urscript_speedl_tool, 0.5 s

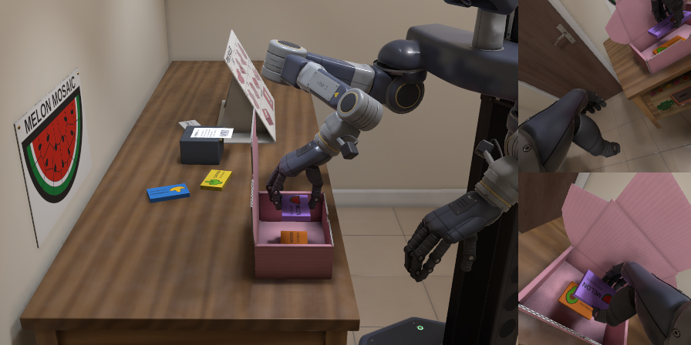R 72 575 1084, -3 100 7, -100 -3 2, 52, tips 15 15 124, 21 81 125, 4 82 126, -13 81 122, -28 78 109. L 292 547 811, -3 100 0, 99 3 12, 76, tips 15 -2 124, 21 -92 126, 4 -93 126, -12 -93 122, -28 -94 107. Base. Camera 1464, 0 42 91, 100 1 0

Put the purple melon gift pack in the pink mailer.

speedl(in_tool([0.008, -0.002, 0.120, 0.00, 0.00, 0.00]), a=5) # right
rq_move(156) # right
set_thumb([0.000, 0.000, 0.000]) # right
set_index([0.000, 0.000, 0.000]) # right
set_middle([0.000, 0.000, 0.000]) # right
set_ring([0.000, 0.000, 0.000]) # right
set_little([0.000, 0.000, 0.000]) # right
speedl(in_tool([0.000, 0.000, 0.000, 0.00, 0.00, 0.00]), a=5) # left
rq_move(53) # left
set_thumb([0.000, 0.000, 0.000]) # left
set_index([0.000, 0.000, 0.000]) # left
set_middle([0.000, 0.000, 0.000]) # left
set_ring([0.000, 0.000, 0.000]) # left
set_little([0.000, 0.000, 0.000]) # left
set_base([0.000, 0.000, 0.000])
